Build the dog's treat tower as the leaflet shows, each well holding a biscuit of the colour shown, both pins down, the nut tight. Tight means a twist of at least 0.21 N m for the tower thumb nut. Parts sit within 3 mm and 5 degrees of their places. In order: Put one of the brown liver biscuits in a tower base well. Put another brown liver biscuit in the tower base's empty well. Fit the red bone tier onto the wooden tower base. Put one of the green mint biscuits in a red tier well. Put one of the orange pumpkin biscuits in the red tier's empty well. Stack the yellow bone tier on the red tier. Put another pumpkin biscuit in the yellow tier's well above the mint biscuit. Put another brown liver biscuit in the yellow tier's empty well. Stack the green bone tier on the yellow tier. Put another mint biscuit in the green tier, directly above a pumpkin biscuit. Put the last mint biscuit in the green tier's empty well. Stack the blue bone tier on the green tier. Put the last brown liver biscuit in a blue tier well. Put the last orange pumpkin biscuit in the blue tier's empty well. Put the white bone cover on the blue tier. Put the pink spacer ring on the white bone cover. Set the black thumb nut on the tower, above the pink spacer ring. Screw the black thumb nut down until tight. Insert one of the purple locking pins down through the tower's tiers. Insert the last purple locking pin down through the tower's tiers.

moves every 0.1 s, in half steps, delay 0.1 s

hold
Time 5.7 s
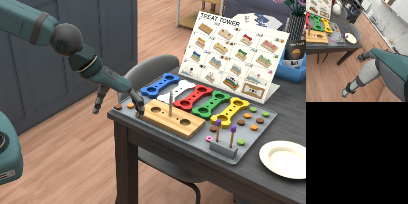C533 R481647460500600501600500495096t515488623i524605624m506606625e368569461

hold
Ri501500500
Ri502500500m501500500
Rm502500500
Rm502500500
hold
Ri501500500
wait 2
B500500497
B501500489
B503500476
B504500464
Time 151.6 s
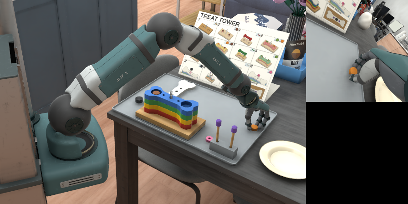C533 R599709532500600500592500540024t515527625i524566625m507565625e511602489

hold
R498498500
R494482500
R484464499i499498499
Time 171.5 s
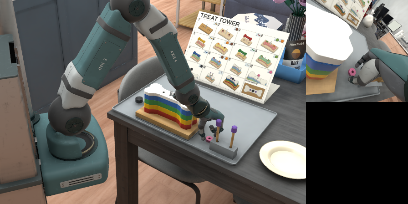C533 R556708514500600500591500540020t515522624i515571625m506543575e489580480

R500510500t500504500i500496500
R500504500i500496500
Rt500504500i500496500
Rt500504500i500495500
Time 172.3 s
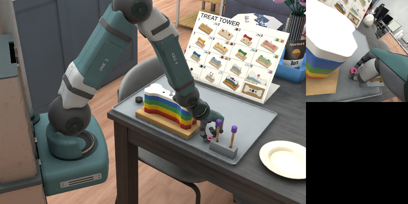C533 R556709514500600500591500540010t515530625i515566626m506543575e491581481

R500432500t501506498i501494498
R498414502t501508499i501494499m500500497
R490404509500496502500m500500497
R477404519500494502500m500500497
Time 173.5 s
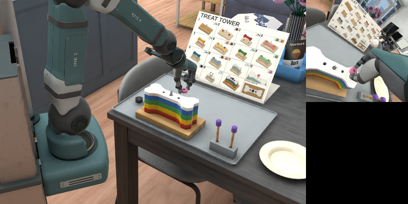C533 R530671535500600499576500564010t516530624i516565626m506544566e456568468

R456500542502486502500
R471514529500490500500
R483524515
R492526506
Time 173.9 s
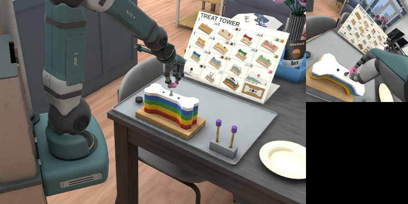C533 R523672542500600500570500571010t516530624i516565626m506544566e454567468

R496516504
hold
hold
R500500500500500500500
hold
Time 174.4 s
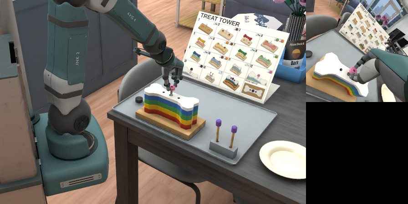C533 R522675543500600500570500571010t516530624i516565626m506544566e456568470

hold
R500502498
R498504496
R498508496
R500510498
R502514500
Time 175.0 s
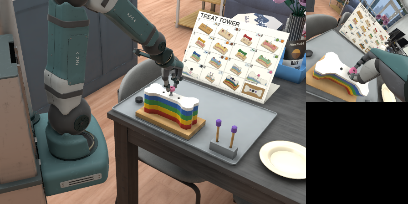C533 R522675542500600500570500571010t516530624i516565626m506544566e456568470

R500516500
R500518500
R500518500
R500512500
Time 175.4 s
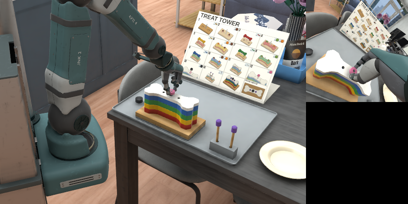C533 R522679542500600500570500571010t516530624i516565626m506544566e458568472

hold
hold
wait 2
Rt501503499i500497499
Rt500499500i500499500
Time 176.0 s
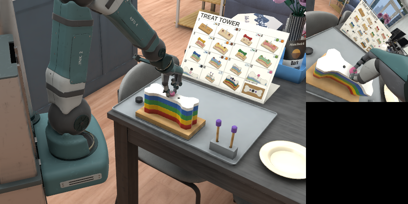C533 R522680542500600500570500571010t516530624i516565626m506544566e459568473

Rt500498500i500502500
Rt500496500i500504500
Rt500493500i500508500m500500502
Ri500506500m500499503
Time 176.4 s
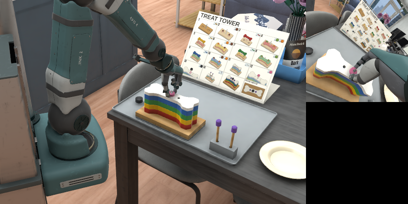C533 R522680542500600500570500571013t516528624i516567626m506543566e459568473

Rm500500506
Ri500500499m500500506
hold
hold
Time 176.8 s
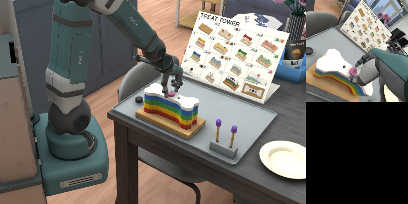C533 R522680542500600500570500571021t516522624i516573626m506543572e459568473

R500492500t500493500i500507500
R500474500
R500462500
R500464500
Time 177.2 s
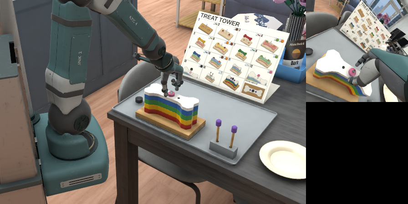C533 R522678542500600500570500571029t515517624i516577625m506543574e457568471

R502474500
hold
hold
hold
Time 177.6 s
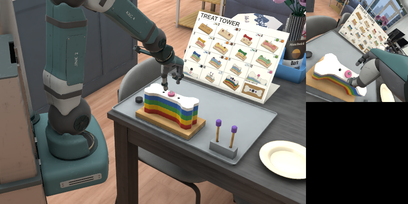C533 R522672542500600500570500571031t515515624i516579625m506543574e455568468

hold
hold
R487494511500496500500
R475490527500492500500
R458502546500484500500
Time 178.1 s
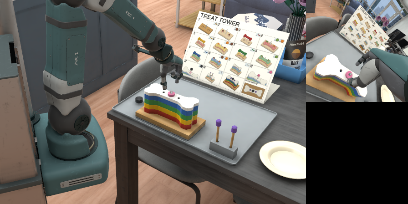C533 R521672543500600500569500572032t515515624i516579625m506543574e454567468

R441518563500478500500
R430526575500476500500
R426528578500474502500
R424530580502474500500
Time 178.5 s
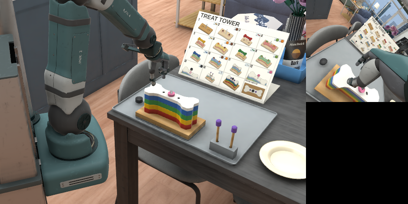C533 R510675555500600500558500581032t515515624i516579625m506543574e456568473

R424536580502476500500
R432552571502480502500
R443572557502484502500
R462584534502490500500
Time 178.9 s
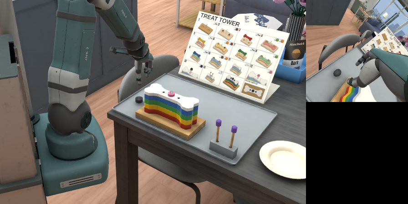C533 R495685572500600499542501591032t515515624i516579625m506543574e459571484

R481586515m500500501
R492570504
R496548500500500500500
R498524500
